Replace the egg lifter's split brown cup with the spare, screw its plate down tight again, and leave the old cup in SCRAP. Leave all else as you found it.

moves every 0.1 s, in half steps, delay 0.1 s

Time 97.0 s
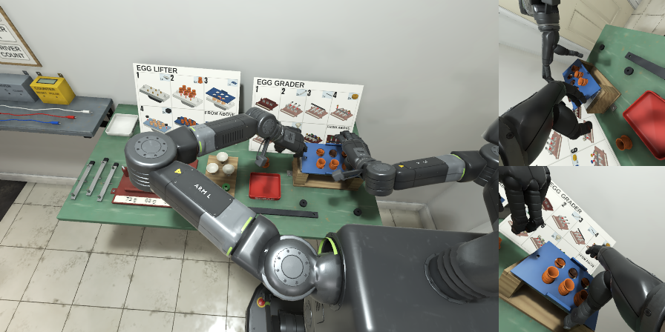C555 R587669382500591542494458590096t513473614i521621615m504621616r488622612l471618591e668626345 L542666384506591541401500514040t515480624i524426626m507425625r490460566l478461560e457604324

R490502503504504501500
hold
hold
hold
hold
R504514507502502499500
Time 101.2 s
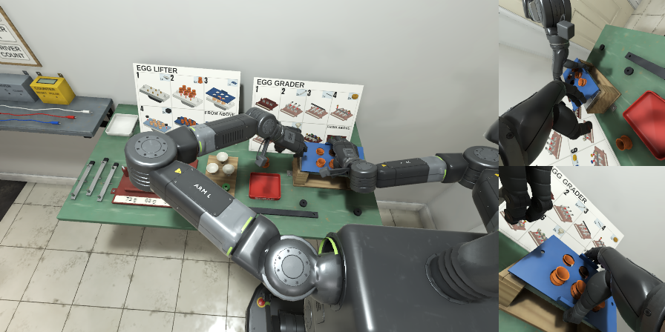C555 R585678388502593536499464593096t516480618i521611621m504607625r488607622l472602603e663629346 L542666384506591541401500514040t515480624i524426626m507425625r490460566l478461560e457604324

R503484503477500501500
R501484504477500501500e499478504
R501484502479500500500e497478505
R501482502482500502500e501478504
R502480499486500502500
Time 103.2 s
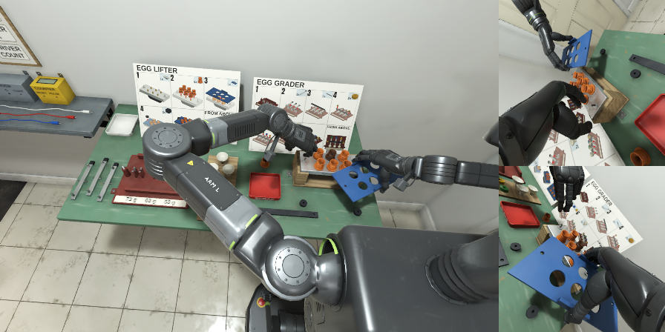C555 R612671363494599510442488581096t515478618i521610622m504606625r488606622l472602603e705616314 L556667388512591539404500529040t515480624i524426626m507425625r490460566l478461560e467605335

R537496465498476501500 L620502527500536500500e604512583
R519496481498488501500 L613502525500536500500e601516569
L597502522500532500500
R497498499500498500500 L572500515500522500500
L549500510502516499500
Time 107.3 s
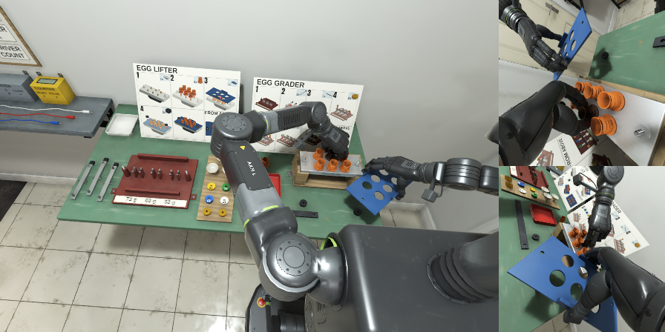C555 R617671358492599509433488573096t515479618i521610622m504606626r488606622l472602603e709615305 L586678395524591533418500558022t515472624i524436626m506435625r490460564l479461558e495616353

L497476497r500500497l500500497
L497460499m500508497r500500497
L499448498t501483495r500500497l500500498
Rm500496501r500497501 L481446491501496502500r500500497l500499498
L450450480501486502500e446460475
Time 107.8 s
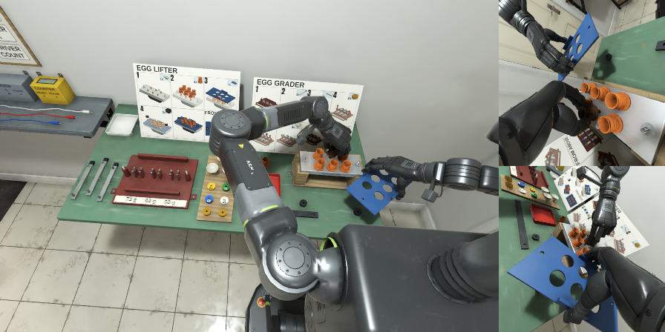C555 R617671358492599509433488573096t515479618i521610622m504606625r488606622l472602603e709615305 L586670395523591533418500558022t515472624i524436626m506435625r490460560l479460554e493611352

L415466470500476500500r500499498l500499498e414460454
L391482461499470498500e394468435
L377494455500466500500e389482422
L374496454500466500500r499499499l500499499e394484410
L374498454500464500500
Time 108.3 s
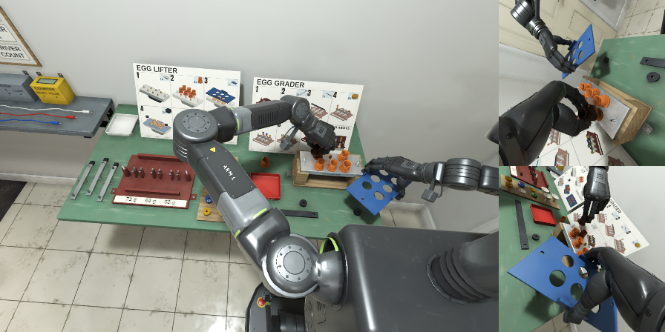C555 R617671358492599509433488573096t515479618i521610622m504606626r488605622l472602603e709615305 L565664388516591538408500540021t514472624i524436626m506435625r491459557l478459552e473605340

L375500456500464500500
L380510458500464500500t503482495r500498499
L387532460498464501500
L410564468498472501500
L441598479e482526457
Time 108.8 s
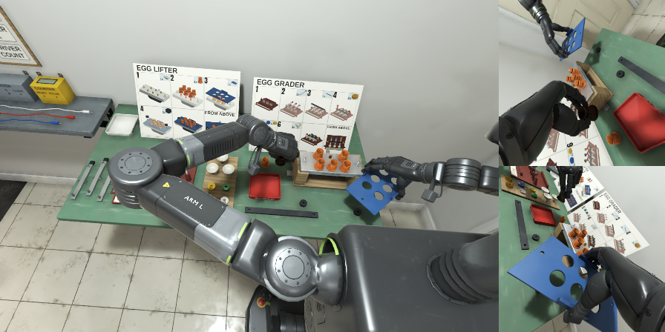C555 R617671358492599509433488573096t515479618i521610622m504606626r488605622l472602603e709615305 L533667377504591541400500509021t514472624i524436626m506435625r490457556l478458551e450607313

L472616490501496502500
L491614499
L500596500
L502566499
L499546498500500500500
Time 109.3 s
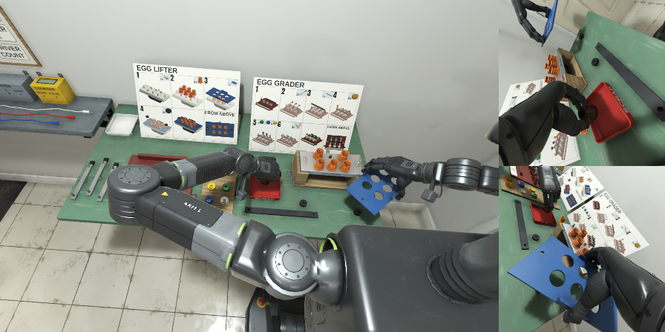C555 R617671358492599509433488573096t515479618i521610622m504606626r488605622l472602603e709615305 L525693374501591541400500502021t515472624i524436626m506435625r490457556l478458551e449614311

L499532498
L500522500e506502513
L502508499
hold
hold
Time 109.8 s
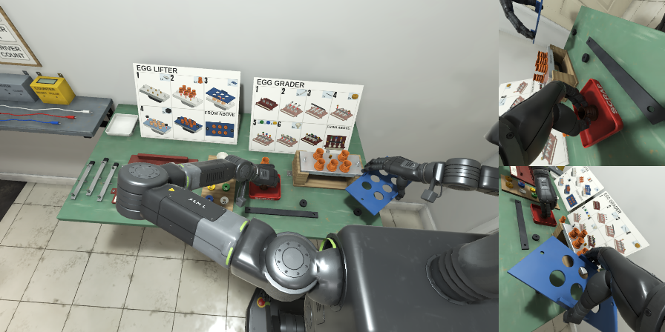C555 R617671358492599509433488573096t515479618i521610622m504606626r488605622l472602603e709615305 L525702374501591541400500502021t515472624i524436626m506435625r490457556l478458551e451616314

hold
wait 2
L503500501
L504500501
hold
hold
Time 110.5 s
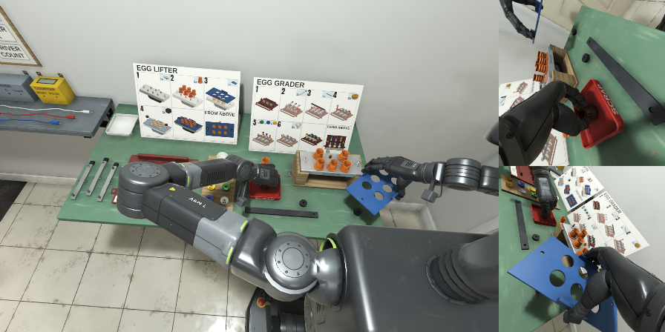C555 R617671358492599509433488573096t515479618i521610622m504606626r488605622l472602603e709615305 L525702374501591541400500502021t515472624i524436626m506435625r490457556l478458551e451616315

hold
Lt501491498i499505499m500504499
Lt501500500i500501500m500501500
Ri499493502r501498501 Lt500501500i500499500m500499500
Lt500501500i500498500m500498500
Lt500501500i500497500m500497500
Lt500502500i500497500m500497500
L500498500t500508500i500491500m500492500r500502504l500501501
Lt501506500m500494500r500501503l501503503
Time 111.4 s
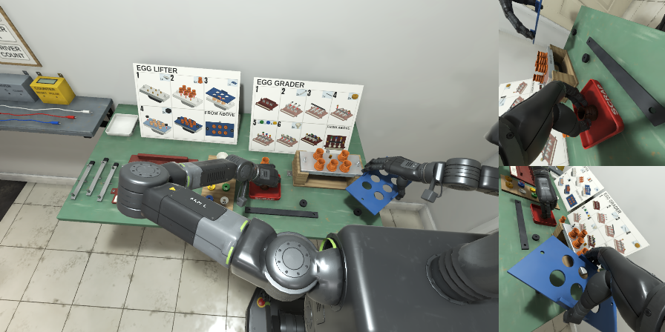C555 R617671358492599509433488573096t515479618i521609622m504606626r488606622l472602603e709615305 L525702374501591541400500502029t514476624i524432626m506432625r490457556l478458551e451616315

Lr500502507l501502505
Li500499499l500501503
Lr500500504l500500502
Lr500500502l500500502
L499486498r500500502
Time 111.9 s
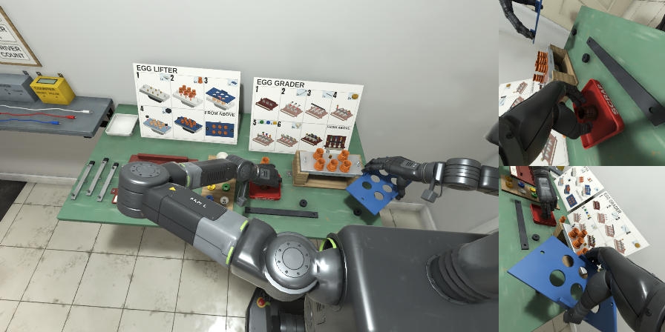C555 R617671358492599509433488573096t515479618i521609622m504606626r488606622l472602603e709615305 L525702374501591541400500502040t515481624i524426625m506426625r490459563l478461556e451616315

L499466498
L502452508r500500502l500500502
L503450524
L504464551
L505484582l501500501
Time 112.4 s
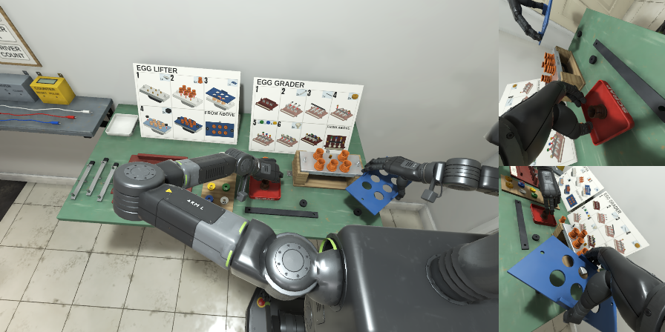C555 R617671358492599509433488573096t515479618i521609622m504606626r488606622l472602603e709615305 L525693377501591541400500502040t515481624i524426625m506426625r490459566l478461559e451614315

L507498596e539506565
L507500596
L506500580
L503500558
L502498533
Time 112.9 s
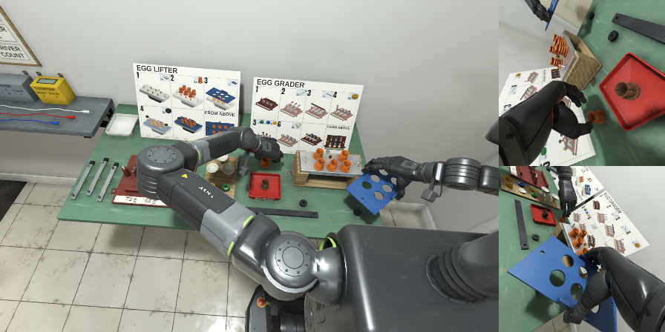C555 R617671358492599509433488573096t515479618i521609622m504606626r488606622l472602603e709615305 L527692398501591541400500502040t515481624i524426625m506426625r490459566l479461560e459616326

hold
L501498502
hold
hold
hold
L496512495
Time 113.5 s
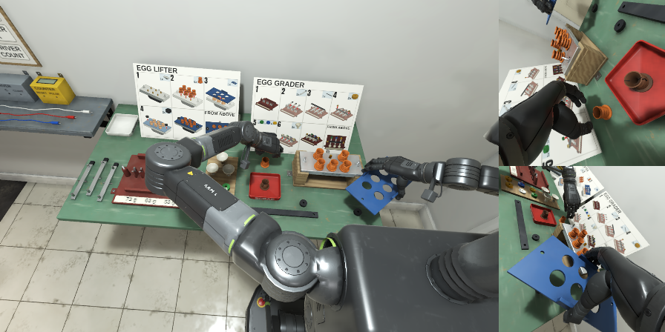C555 R617671358492599509433488573096t515479618i521609622m504606626r488606622l472602603e709615305 L527692403501591541400500502040t515481624i524426625m506426625r490459566l479461560e461617329

Ri500494502r500498500 L494528494
L496534493
L499530496
L501528497e506512505
L501524497e506512505
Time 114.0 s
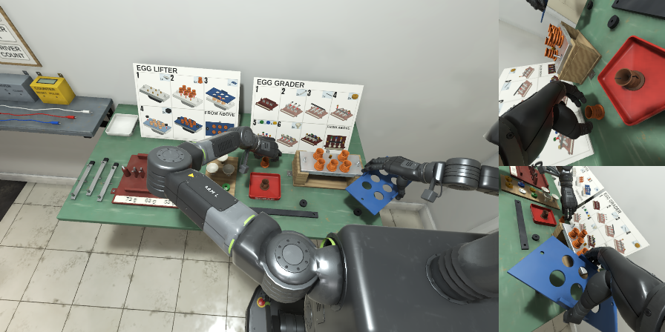C555 R617671358492599509433488573096t515479618i521609622m504606626r488606622l472602603e709615305 L526699402500591541400500502040t515481624i524426625m506426625r490459566l479461560e462621329

L499514498e503506503
L499504498e500502500
Le500498500
hold
hold
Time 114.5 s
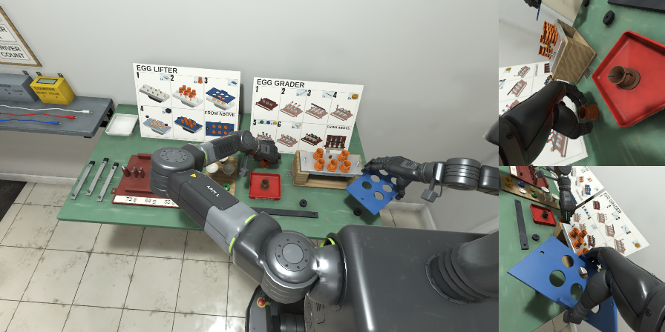C555 R617671358492599509433488573096t515479618i521609622m504606626r488606622l472602603e709615305 L526702402500591541400500502040t515481624i524426625m506426625r490459566l479461560e462622330

Lt500494500i500505500m500506500
Lt500488500i500510500m500511500
Lt500488500i500511500m500512500
Lt500490500i500510500m500506500
Lt500498499i499500500m500501499
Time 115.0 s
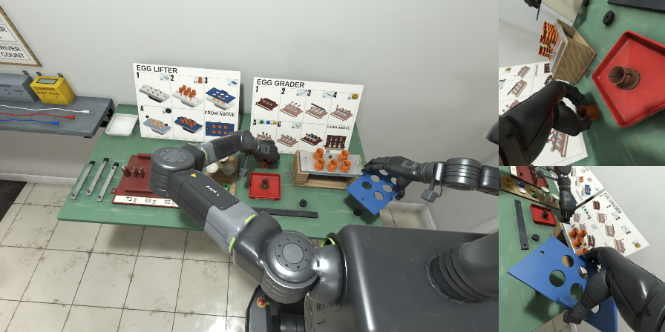C555 R617671358492599509433488573096t515479618i521609622m504606626r488606622l472602603e709615305 L526702402500591541400500502023t515473625i524434626m506435626r490459566l479461560e462622330

Lt501490497i499502499m500504498r500500498l500500498
Lt502484495i499505498m499507497r500500497
Lt502483495i499508498m499508497l501500497
L500484500t501483495i499510497m499510496r500500497
L499456498r500500497l501499497
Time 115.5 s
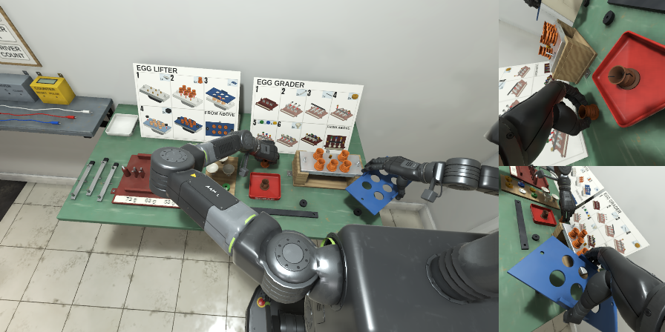C555 R617671358492599509433488573096t515479618i521609622m504606626r488606622l472602603e709615305 L526702402500591541400500502021t516471624i524434626m506436626r490459564l479461558e462622330

L499418498500506500500r500500497
L499390498500514500500r500500497l500500498e488456489
L506370498500522500500r500500497l500500498e491452490
L518366496499528498500e501454502
L548386491498532501500m500508497r500499497l500499498
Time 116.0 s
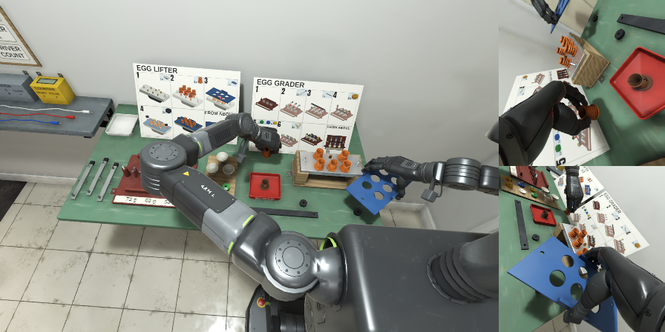C555 R617670358492599509433488573096t515479618i521609622m504606626r488606622l472602603e709614305 L526682402504591541401500511021t515471624i524434625m506436625r490459560l479460554e459613327

L587420489500532500500
L619460486498532501500
L633486483498528501500r499499499l500499499e569488564
L637500482500526500500e575492564
L635504483502526499500e581500563
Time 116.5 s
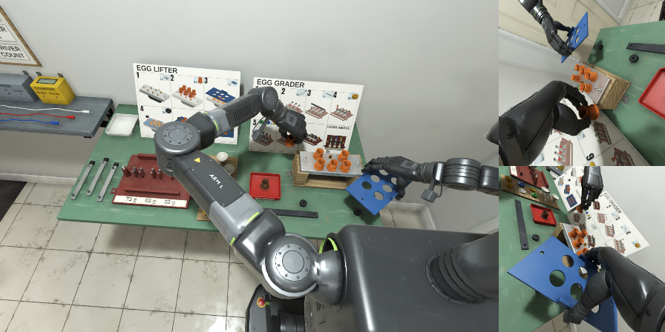C555 R617671358492599509433488573096t515479618i521609622m504606626r488606622l472602603e709615305 L553665399515592537408500539021t515471624i524434625m506436625r490458557l479459551e473607341

L631506482499526498500e588506558
L617504484499522498500e585506549
L594502485500518500500e570506535
L568502489502512499500e551506524
L538500494501506497500
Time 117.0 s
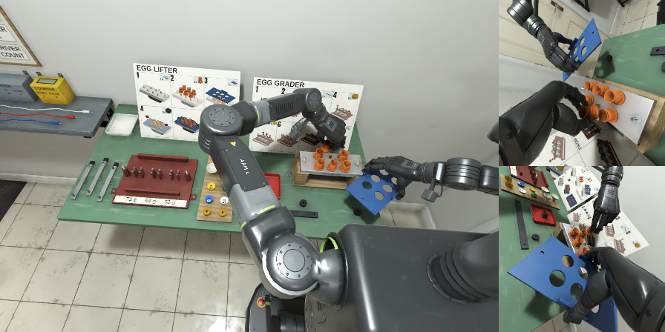C555 R617671358492599509433488573096t515479618i521609622m504606626r488606622l472602603e709615305 L581666395522592533417500555021t515471624i524434625m506436625r490458557l478458551e490608351

L513500496
hold
hold
hold
hold
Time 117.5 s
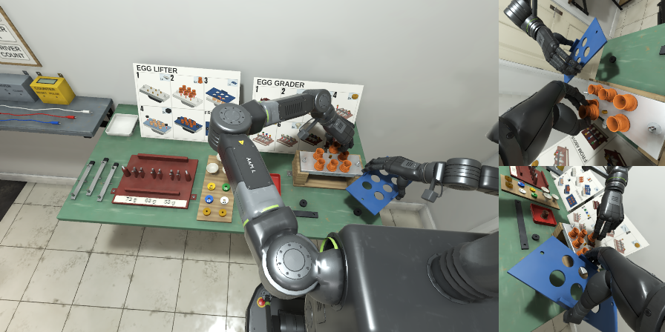C555 R617671358492599509433488573096t515479618i521609622m504606626r488606622l472602603e709615305 L586666395524591533418500557021t515471624i524434625m506436625r490458557l478458551e494609353

hold
hold
L497496497
L495496497
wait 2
Lt500483495r500499499
hold
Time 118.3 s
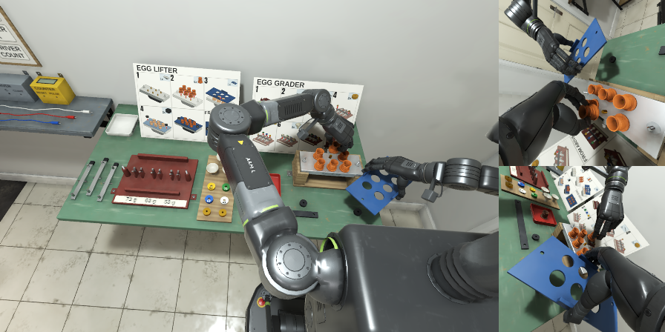C555 R617671358492599509433488573096t515479618i521609622m504606626r488606622l472602603e709615305 L586666395524591533418500557021t515471624i524434625m506436625r490458557l478458551e494609353

L499502496501502502500
L499518498
L501532497503500503500
L499534498
L499526498503500501500
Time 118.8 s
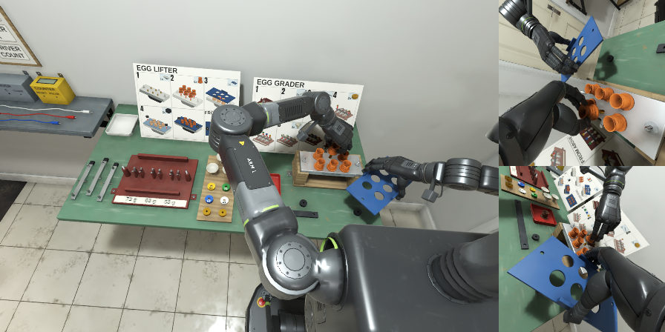C555 R617671358492599509433488573096t515479618i521609622m504606626r488606622l472602603e709615305 L586670395522591534418499558021t515471624i524435625m506436625r490457556l478458551e495610353

L499522498
L499518496
L497510497
L497502499
hold
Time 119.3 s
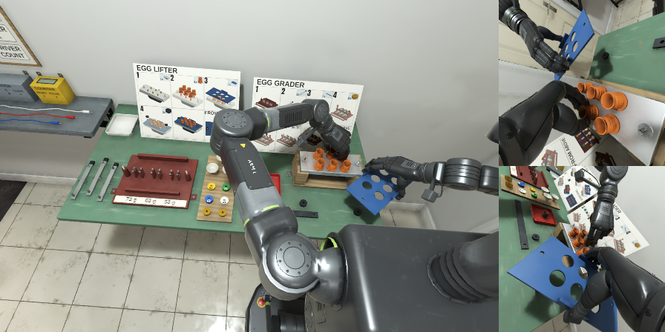C555 R617671358492599509433488573096t515479618i521609622m504606626r488606622l472602603e709615305 L586676395522591535418498558021t515471624i524435625m506436625r490457556l478458551e495613353

hold
hold
L497504499e503496501
L497508499
L497510499
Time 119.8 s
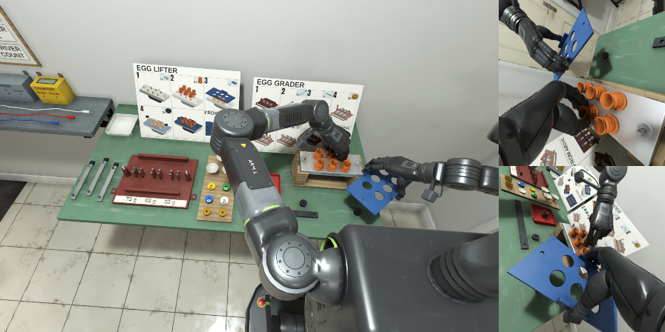C555 R617671358492599509433488573096t515479618i521609622m504606626r488606622l472602603e709615305 L586677395522591535418498558021t515471624i524435625m506436625r490457556l478458551e495613353

L497510499
hold
L497502497
hold
hold
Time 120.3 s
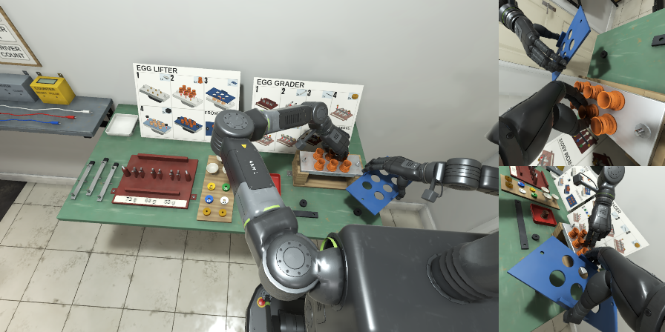C555 R617671358492599509433488573096t515479618i521609622m504606626r488606622l472602603e709615305 L586678395522591535418498558021t514471624i524435625m506436625r490457556l478458551e495614353

Lt501487497i499507498m500506498
Lt500496499i500502499m500502499
Lt500501500i500499500m500499500
Lt500501500i500498500
Lt500501500i500498500m500498500
Lt500502500i500497500m500498500
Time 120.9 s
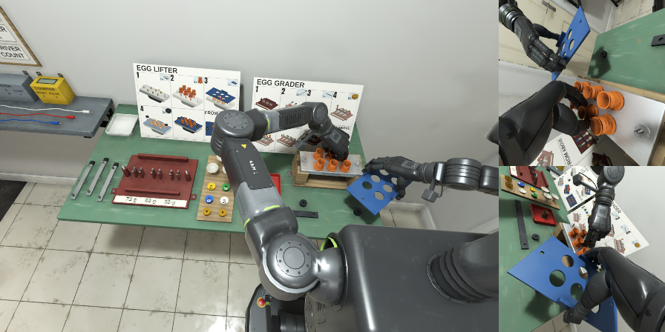C555 R617671358492599509433488573096t515479618i521609622m504606626r488606622l472602603e709615305 L586679395522591535418498558025t514474625i524433625m506434625r490457556l478458551e495614353

Lt501505500i500495500m500493500r500501501l500501501
Lt501505500r500503503l501502503
Lr500502506l500502505
Lr500501504l500501503
L499492498r500500503l500500502
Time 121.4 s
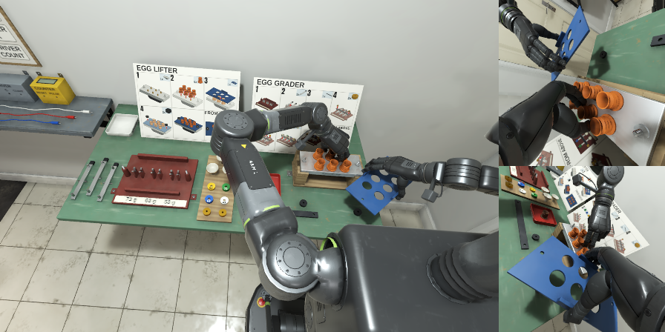C555 R617671358492599509433488573096t515479618i521609622m504606626r488606622l472602603e709615305 L586679395522591535418498558036t515478625i524428625m506428625r490460561l478461555e495614353

L499474498r500500502l501500502
L497452497m501500500r500500502
L483442493499492496500r500500502
L463448489496484495500r500500502l500500502e454466479
L430466478491470490500r500500502e421474462
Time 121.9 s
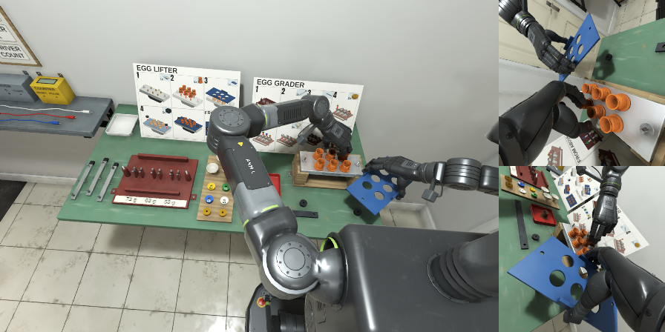C555 R617671358492599509433488573096t515479618i521609622m504606626r488606622l472602603e709615305 L583669394522591535415500553036t515479625i524428625m507428625r490460564l479461558e490609351

R494498502499502498500 L402484468486456488500r500500502l500500502e395482439
R481498514500510500500 L381496462483446485500e377490417
R462494533500522500500 L376494459482442483500e381490403
R442496554499536503500 L374494460482442483500e390492392
R426496572501548502500 L379494461483444485500
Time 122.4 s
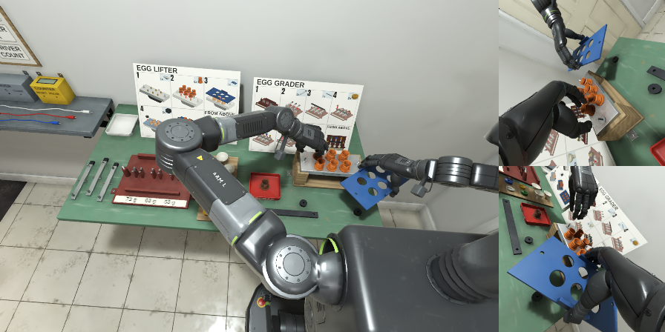C555 R613670362493599509441489580096t515479618i521609622m504606626r488606622l472602603e706616311 L558666386519593532402515515036t515479625i524428625m507428625r490460566l479461559e468606336

R416504581501554502500 L392500465483450486500
R411504585503556501500 L409496470486456488500
R416508581502554499500e372516599 L432496477489468491500
R427508569502548499500 L457496484494480495500
R447506552502536499500 L481498491497490499500
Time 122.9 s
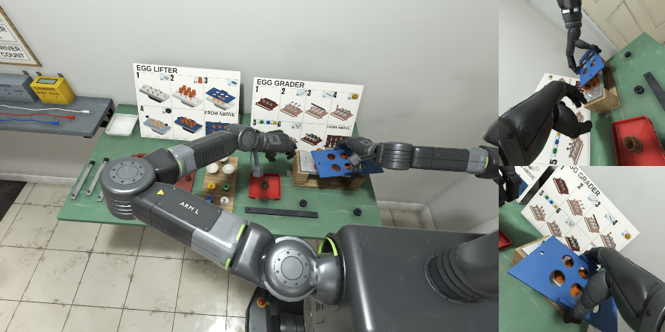C555 R592672383497599511483488598096t515479618i521609622m504606626r488606622l472602603e680621339 L534666378519594528406526476036t515479625i524428625m507428625r490460566l479461559e449607310

R465504536502526499500
R485500519 L503496497
hold
R501498497500500500500
hold
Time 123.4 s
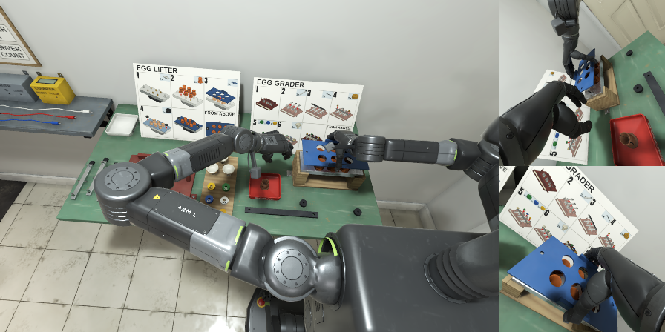C555 R585673390499599512498488599096t515479618i521609622m504606626r488606622l472602603e665623346 L532666378518594527407526473036t515479625i524428625m507428625r490460566l479461559e448608307

hold
hold
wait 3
R503496497
R506496498 L506498498
L508498498
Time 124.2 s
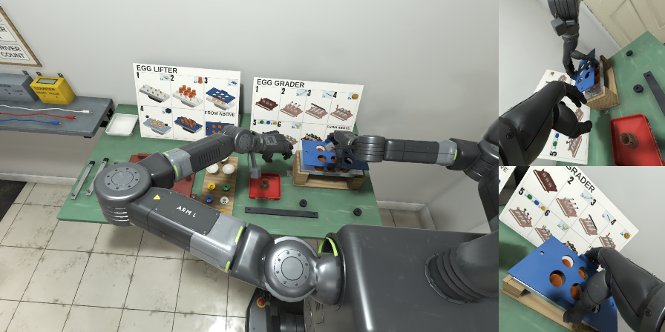C555 R585673390499599512498488599096t515479618i521609622m504606626r488606622l472602603e665623346 L532666378518594527407526473036t515479625i524428625m507428625r490460566l479461559e448608307

hold
hold
L501496497
R503498497
R503500497
R503508495501500502500
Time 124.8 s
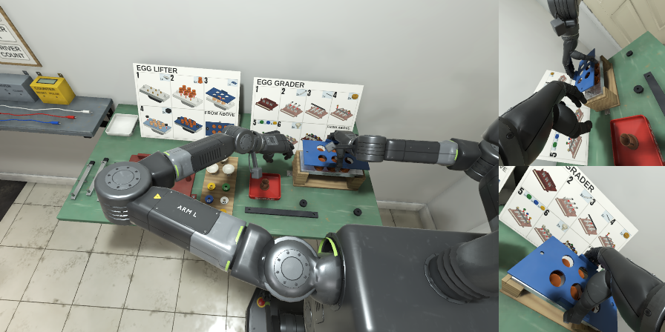C555 R585673390499599512498488599096t515479618i521609622m504606626r488606622l472602603e665623346 L533666378518594527407526473036t515479625i524428625m507428625r490460566l479461559e448608307

R501514496
R501516496
R501512497
R501506497
hold
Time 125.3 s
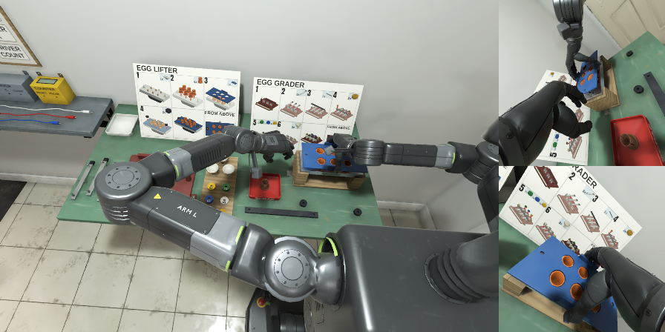C555 R585677389498599512498488599096t515479618i521609622m504606626r488606622l472602603e665625346 L533666378518594527407526473036t515479625i524428625m507428625r490460566l479461559e448608307

hold
R503506497
R503514497
R504520499
R502520499e496508499
R501520497e496508499
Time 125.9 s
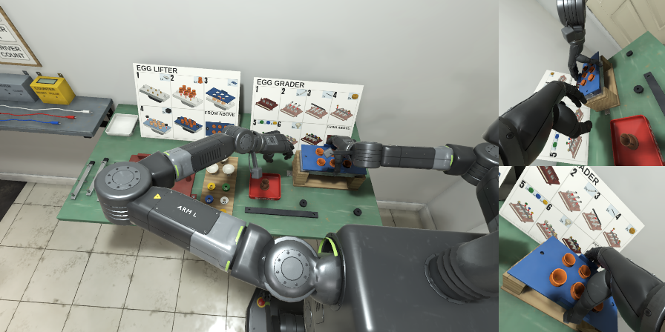C555 R585680389498599512498488599096t515479618i521609622m504606626r488606622l472602603e665627345 L533666378518594527407526473036t515479625i524428625m507428625r490460566l479461559e448608307

R501516497503500501500e496508499
R501510497
R501502497
hold
hold
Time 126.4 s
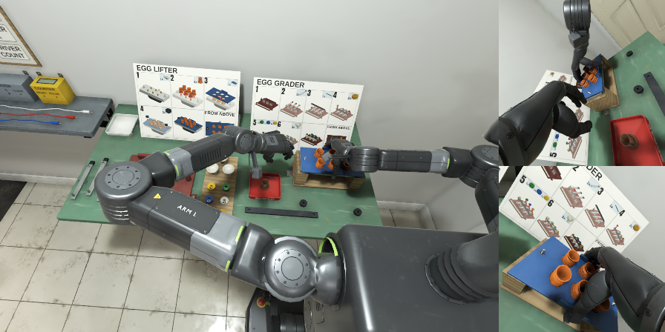C555 R585684389498599513498487599096t515479618i521609622m504606626r488606622l472602603e665629345 L533666378518594527407526473036t515479625i524428625m507428625r490460566l479461559e448607308

R501500497t499502501i500497501m500498500r500499500
Rt500501500i500500501m500500501r500500501
Rt500499500i500501500m500501500r500501500l500501499
Rt499498499i500501499m500501499r500502499l500502499
Rt502496498i500501498m500502498r500502498l500503498
Rt499497498i500502498m500503498r500503498l500504498
Rt499493495i500508494m500510493r500511493l500510493
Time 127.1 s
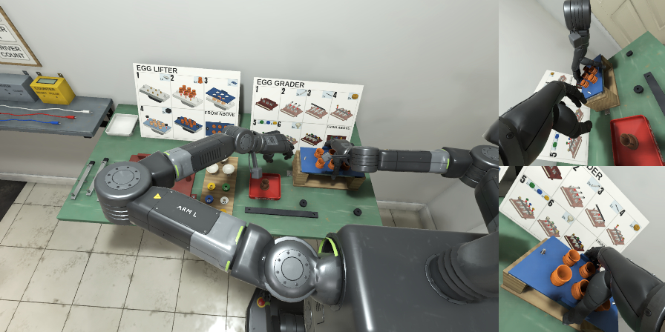C555 R585684389498599513499487599096t516475616i521613620m504609624r488609620l472604602e665629345 L533666378518594527407526473036t515479625i524428625m507428625r490460566l479461559e448607308

Rt495493495i500508495m500512492r500512492l500511492
Rt497493494l500509492
Rr500505497l500505495
R504488499
R504470499t500501500
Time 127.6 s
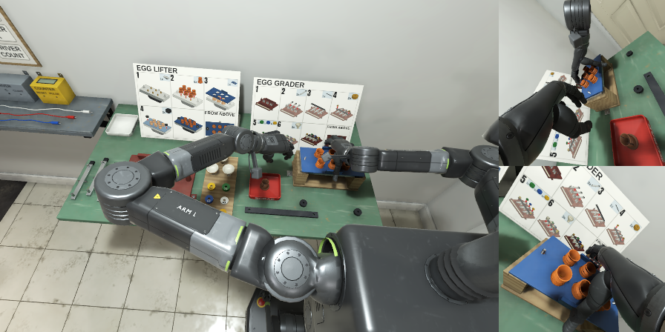C555 R585683389498599513499487599096t514466609i521621615m504621616r488622612l472615594e665629345 L533666378518594527407526473036t515479625i524428625m507428625r490460566l479461559e448607308

R502452499t500502501l499503497
R501440497t501504504
R501440497t501505505e504462505
R501450497
R501468497t501503502
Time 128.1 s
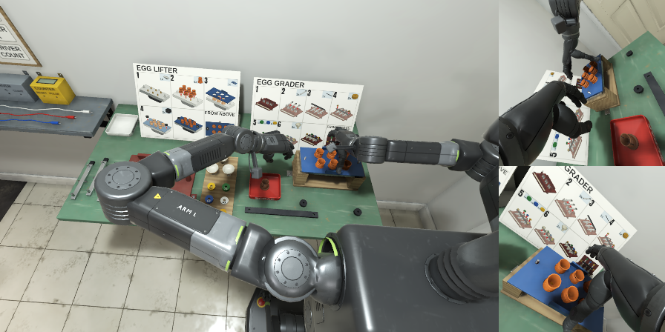C555 R585671389498599513499487599096t514471614i521621615m504621616r488622612l472615594e666621346 L533666378518594527407526473036t515479625i524428625m507428625r490460566l479461559e448608307

R501482497
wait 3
Ri500499501
Rt500503502i501496503m500498501r499492503l499501499
Rt501508505i502491507m501493505r499459504l501481511
Rt500512508i502489508m502488508r501426480l504445508
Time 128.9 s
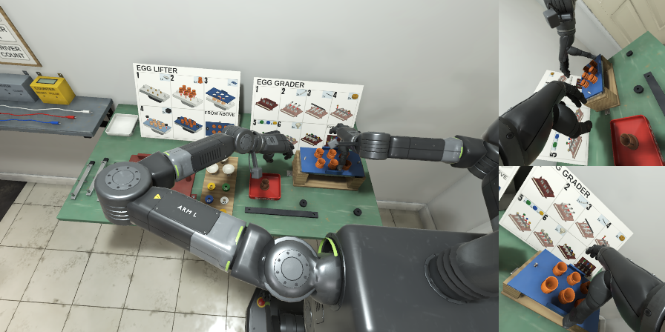C555 R585669389498599513498487599096t515474615i522619617m504620617r487617614l472614595e666620346 L533666378518594527407526473036t515479625i524428625m507428625r490460566l479461559e448608307

Rt499512507i501488507m502487508r503431455l506428481
Rt500508504i501492504r502462452l505446454
Rr501490475l502479458
Ri500499500r501499494
Rr501500498l500500494
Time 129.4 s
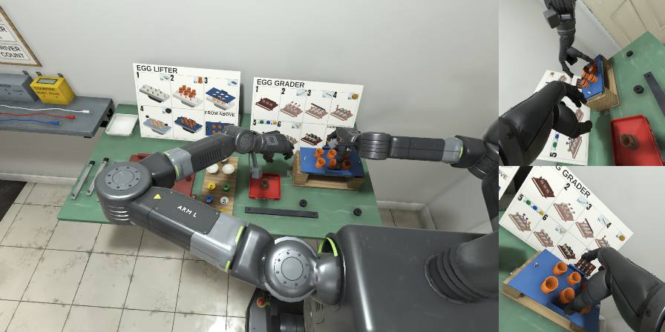C555 R585669389498599513498487599096t515487623i524605625m506607625r490540570l478538566e666620346 L533666378518594527407526473036t515479625i524428625m507428625r490460566l479461559e448608307

R509500489500492500500t499505502i500495501m500494500r500500496l501501498 L508500491498500501500t500502500i500497500m500498500
R521500473500478500500t499511501i500491500m500489500 L515506483494498502500
R537502451500462500500t499511501i500492499m500489500 L528512470490498503500t500502500
R551502429500446500500t500512500m500488500 L540518460486496502500
R561504414502432499500t500511500i500494499m500488500e619490418 L550524451482496504500
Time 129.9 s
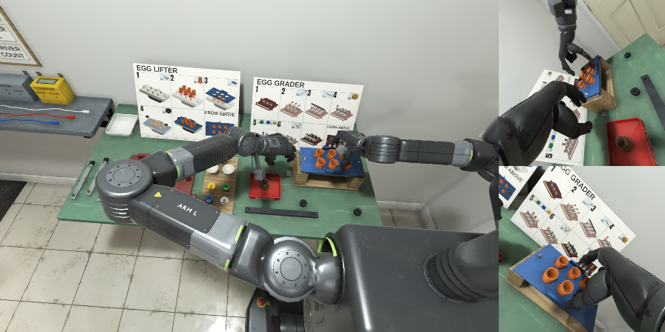C555 R590669383496599513480487597080t515499625i523592626m506595625r490540566l479539560e679620339 L536668374517596523407523471040t515481625i524425625m507426625r490460566l479461559e449606310

R567504406502424499500t500512500i500489500m500488500e620480401 L556528445480496504500e518490538
R568508403500420500500t500512500i500487500m500488500e612474389 L560536443479496507500e526502548
R564512404499420498500t500511500i500488500m500489500e594470391 L558550450480498509500e530520556
R555526416499428498500t500503500i500495500m500495500e566468410 L555558462484500509500e539518565
R545550429496440495500t500502500i500496500m500497500 L548568474489506512500
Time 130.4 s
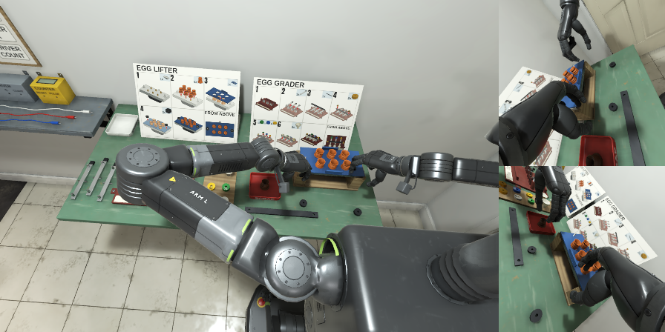C555 R604672361491599509428487568049t515515625i523579625m506578626r490540566l479539560e702616318 L549677361512599508407514465041t515481625i524425625m507426625r490460566l479461559e454606319

R530576449493458490500t500499500i501500500 L542566487493508513500
R515596468491474486500t501508499i500495500m500495499r500501499l500500499 L534562494495508512500
R503592482491488486500t500501500i500499500m500499500r500501500l500499500 L526548496497506509500
R500572487493494490500t500506499i500497499m500497499 L518536496498504507500
R500542492496496493500t500499500i500501500m500502500 L510520497499502504500
